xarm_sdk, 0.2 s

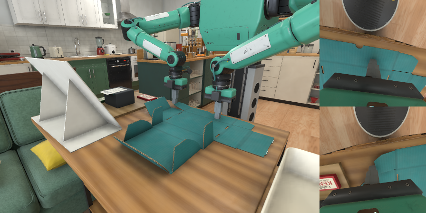R 392 -89 30, 1 -2 -100, -14 99 -2, 0. L 361 142 15, 1 1 -100, -15 99 1, 0. Base. Camera 957 505 303, -58 -74 -35, -78 62 -2
right.set_servo_cartesian([391.6, -89.4, 29.6, -178.6, 0.3, -171.9])
right.set_gripper_position(0)
left.set_servo_cartesian([361.2, 141.6, 14.8, 179.5, 0.6, -171.6])
left.set_gripper_position(0)
base.move(0.0, 0.0, 0.0)

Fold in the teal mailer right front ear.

right.set_servo_cartesian([390.1, -73.8, 50.0, -179.4, 0.4, -171.8])
left.set_servo_cartesian([360.7, 141.5, 7.3, 179.8, 0.5, -171.6])
left.set_gripper_position(2)
base.move(0.1, 0.2, 0.0)
